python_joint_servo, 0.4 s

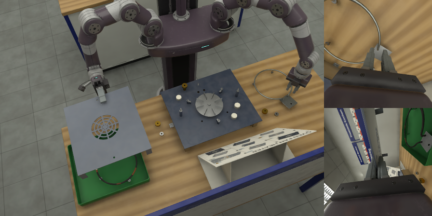R joints 76 35 44 94 -83 -92 -83, 358 -474 216, 99 12 6, 5 1 -100, 8. L joints 34 41 25 77 0 37 -82, 437 441 76, 0 0 -100, 74 67 -1, 24. Torso joints 741. Base. Camera 1088 -286 1277, -51 5 -86, 22 97 -7
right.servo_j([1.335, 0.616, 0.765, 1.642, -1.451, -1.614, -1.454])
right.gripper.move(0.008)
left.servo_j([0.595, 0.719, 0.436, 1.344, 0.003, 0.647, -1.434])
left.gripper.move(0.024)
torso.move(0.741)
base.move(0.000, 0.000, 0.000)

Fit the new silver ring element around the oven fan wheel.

right.servo_j([1.334, 0.629, 0.769, 1.631, -1.447, -1.642, -1.465])
right.gripper.move(0.000)
left.servo_j([0.593, 0.747, 0.443, 1.328, 0.004, 0.628, -1.432])
